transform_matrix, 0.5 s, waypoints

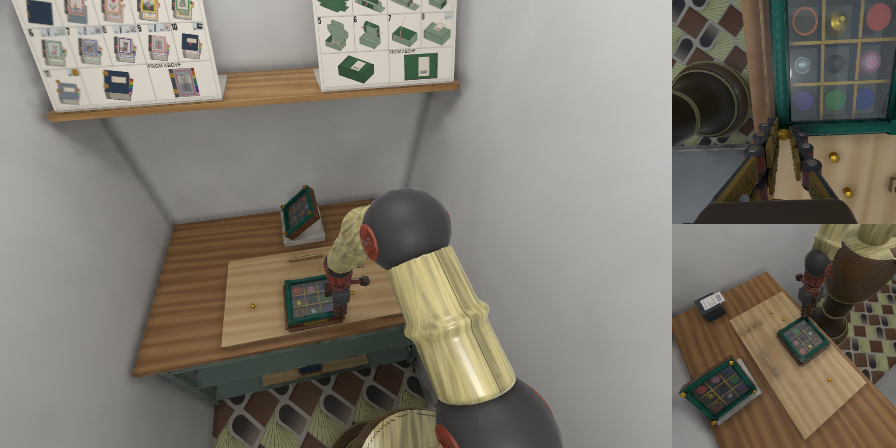R 472 241 92, 0 -1 -100, 95 30 -1, 14. Base. Camera 57 205 988, 67 8 -74, 12 -99 0
matrix: -0.305 0.952 -0.005 0.472 0.952 0.305 -0.008 0.241 -0.006 -0.007 -1.000 0.092; gripper: 0.014
base: 0.000 0.000 0.000

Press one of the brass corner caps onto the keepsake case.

matrix: -0.305 0.952 -0.006 0.472 0.952 0.305 -0.005 0.241 -0.003 -0.007 -1.000 0.091; gripper: 0.026
